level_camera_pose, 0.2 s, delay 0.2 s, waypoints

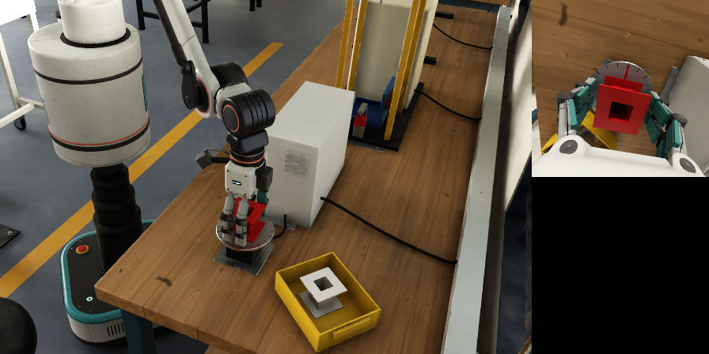R -16 680 762, -1 100 0, 39 0 92, 88. Camera 1619, 2 60 80, 100 -4 0
R496670440499600500539500592088

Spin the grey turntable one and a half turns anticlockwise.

R496672440500600500515500599088
